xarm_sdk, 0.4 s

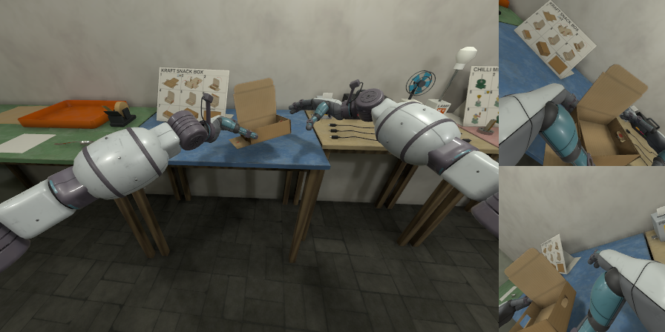R 996 -220 934, -9 89 -45, 100 9 -1, 119, tips 21 -41 132, 30 156 134, 6 158 135. L 932 -19 920, 26 -90 -36, -92 -35 20, 109, tips 16 11 152, 30 -119 156, 6 -118 155. Base. Head -2 36. Camera 267 -4 1237, 81 -3 -59, -4 -100 0
right.set_servo_cartesian([995.6, -220.0, 934.2, -178.2, -63.2, 93.5])
right.set_gripper_position(850)
right.move_thumb(21.4, -41.4, 132.3)
right.move_index(29.6, 156.1, 133.9)
right.move_middle(6.1, 157.7, 134.6)
left.set_servo_cartesian([932.3, -18.7, 919.8, 150.5, -65.9, -41.8])
left.set_gripper_position(777)
left.move_thumb(16.4, 11.0, 152.0)
left.move_index(30.4, -118.5, 156.0)
left.move_middle(6.4, -117.8, 154.9)
base.move(0.0, 0.0, 0.0)
head.move(-2.4, 36.0)

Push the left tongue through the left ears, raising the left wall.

right.set_servo_cartesian([991.1, -208.6, 909.0, -178.7, -62.8, 95.4])
right.move_thumb(21.5, -25.9, 144.8)
right.move_index(29.6, 138.2, 148.6)
right.move_middle(6.1, 139.7, 149.3)
left.set_servo_cartesian([942.0, -19.4, 901.4, 153.8, -65.3, -47.4])
left.set_gripper_position(687)
left.move_thumb(17.4, -13.0, 157.0)
left.move_index(29.6, -106.7, 157.9)
left.move_middle(6.9, -103.0, 153.9)
